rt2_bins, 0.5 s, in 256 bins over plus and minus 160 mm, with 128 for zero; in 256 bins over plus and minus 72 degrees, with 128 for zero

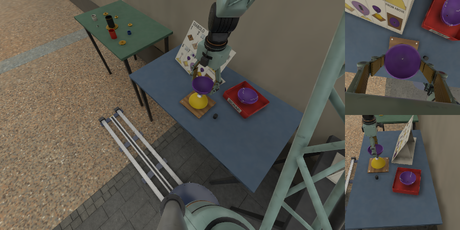R 502 517 184, 0 0 -100, 3 -100 0, 125. Camera 25 258 758, 33 35 -88, 73 -68 0

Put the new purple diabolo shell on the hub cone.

0 128 128 118 128 128 128 91
